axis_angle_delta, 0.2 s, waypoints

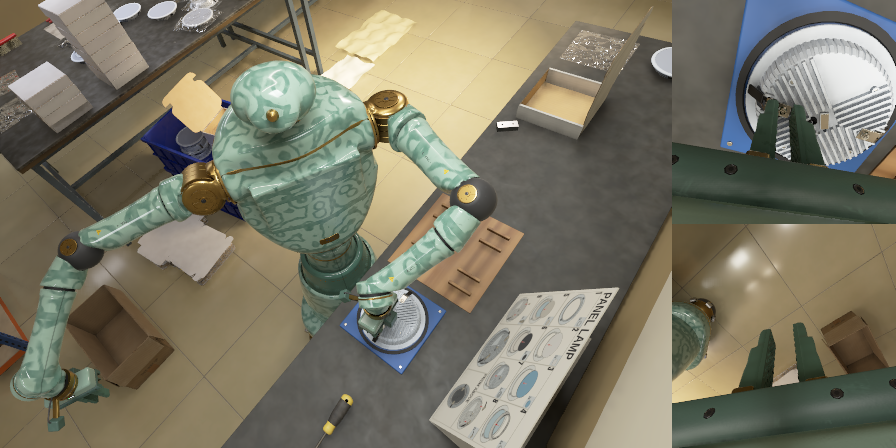R 313 -716 98, 0 -1 -100, 11 -99 0, 20. L 418 39 59, 1 -1 -100, -57 82 -1, 13. Base. Camera 758 -32 1087, -56 6 -83, 34 93 -17

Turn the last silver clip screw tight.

right position: 0.0 0.0 0.0
left position: 0.0 0.0 0.0; gripper: 0.8
base: 0.0 0.0 0.0
